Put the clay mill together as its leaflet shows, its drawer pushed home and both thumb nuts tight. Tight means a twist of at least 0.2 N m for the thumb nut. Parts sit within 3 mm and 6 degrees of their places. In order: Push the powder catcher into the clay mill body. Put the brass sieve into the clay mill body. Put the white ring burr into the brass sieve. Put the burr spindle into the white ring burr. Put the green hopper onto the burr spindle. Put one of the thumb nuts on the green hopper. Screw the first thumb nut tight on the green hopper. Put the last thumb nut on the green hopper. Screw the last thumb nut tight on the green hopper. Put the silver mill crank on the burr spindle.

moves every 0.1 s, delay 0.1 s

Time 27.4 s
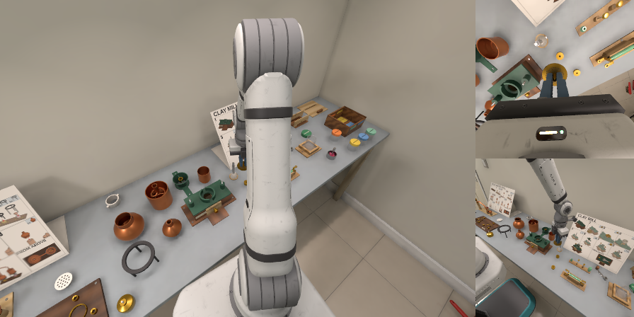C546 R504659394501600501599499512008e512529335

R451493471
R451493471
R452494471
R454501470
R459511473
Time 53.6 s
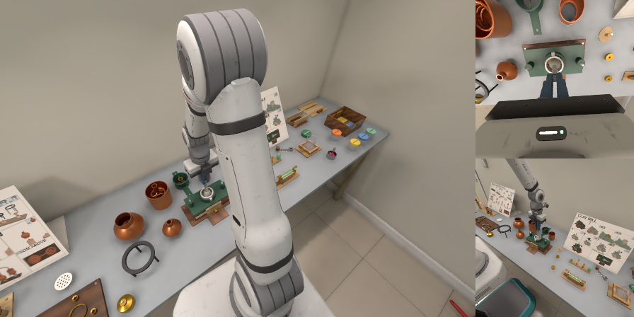C546 R472659373500600500580500559007e498526324

R500505500
R500505500
R500504500
hold
hold
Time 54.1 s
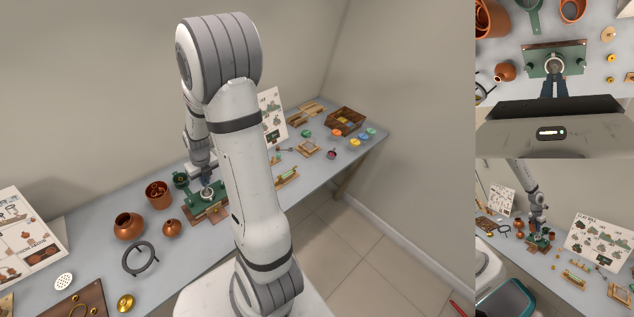C546 R471661373500600500580500559007e497527326

R500500500
hold
hold
hold
R500500500500500500513
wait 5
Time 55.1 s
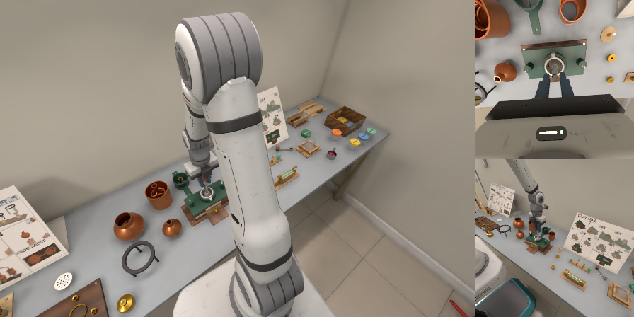C546 R471661373500600500580500559020e497527326

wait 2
R500487500500503500500
R499476501500508500500
R488483509500520500500
R475501518500533500540
R465517526499540500540
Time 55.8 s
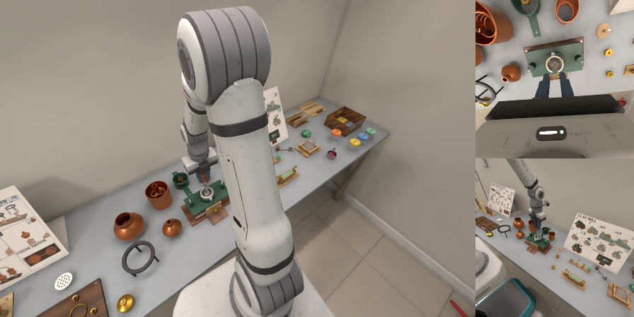C546 R468655376500600500590500543020e495527325

R462522527500541500540
R462524527500541500540
R462524528500541500540
R461525529500541501540
R462524528501541501540
